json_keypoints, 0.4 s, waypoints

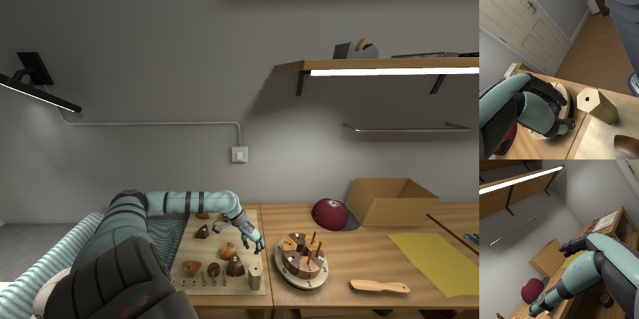R 320 -273 1076, 49 87 -2, 87 -49 6, 81, tips 13 -10 103, 18 89 104, 3 90 105. L 336 298 971, 0 -5 -100, -34 94 -5, 22, tips 12 -22 104, 18 -56 105, 4 -56 105. Base. Head 46 28. Camera 63 67 1538, 60 64 -48, 72 -69 -1
{"right": {"points": [260.7, -377.7, 1078.0, 275.9, -248.6, 1072.4, 363.4, -297.7, 1078.8], "thumb": [12.6, -10.4, 103.3], "index": [17.8, 89.0, 104.3], "middle": [3.4, 89.7, 105.3]}, "left": {"points": [335.4, 303.7, 1090.4, 328.8, 317.7, 969.6, 342.8, 278.5, 971.5], "thumb": [12.2, -22.0, 104.2], "index": [18.2, -56.2, 105.2], "middle": [3.7, -56.3, 105.4]}, "base": [0.0, 0.0, 0.000], "head": [0.809, 0.489]}

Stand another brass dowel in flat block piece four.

{"right": {"points": [260.3, -377.4, 1078.2, 275.5, -248.3, 1072.5, 363.0, -297.5, 1078.9], "thumb": [12.6, -10.3, 103.3]}, "left": {"points": [212.7, 373.6, 1060.4, 208.7, 392.1, 940.1, 215.6, 350.9, 940.8], "thumb": [12.4, -21.8, 104.2], "middle": [3.7, -56.4, 105.4]}, "base": [-0.1, 0.1, 0.000], "head": [0.808, 0.488]}
